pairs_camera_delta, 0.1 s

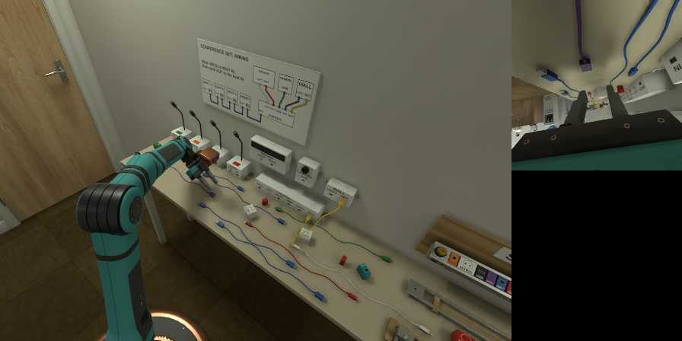R -203 65 1152, 62 77 17, 51 -56 65, 36. Base. Camera 880, 5 -76 -65

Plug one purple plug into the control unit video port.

position x=-18 y=+5 z=+13 rotation rx=-0.8 ry=+1.8 rz=+2.8 | base forward=+0 left=+0 turn_left=+0.0
